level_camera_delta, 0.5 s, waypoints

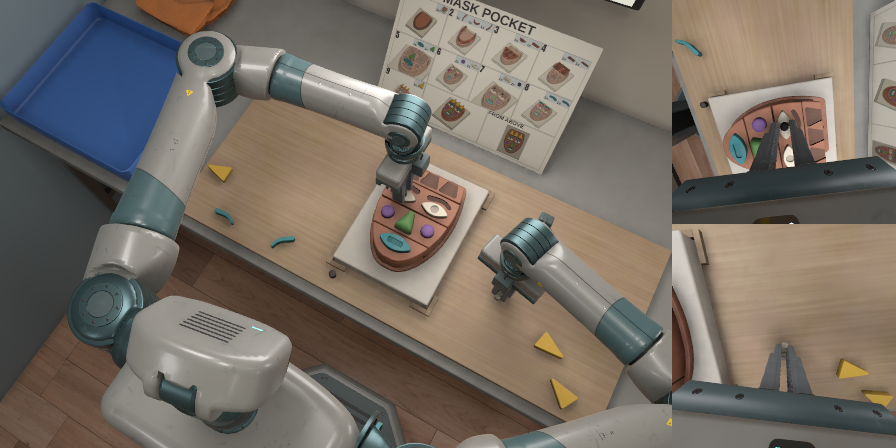R 238 1231 370, 0 100 0, 71 0 -70, 10. L 46 1145 562, 0 100 0, 52 0 85, 21. Base. Camera 1264, -7 92 39, 100 8 0

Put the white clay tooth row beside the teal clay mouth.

R448439521500448500497 L430470476500554500503 B500500500
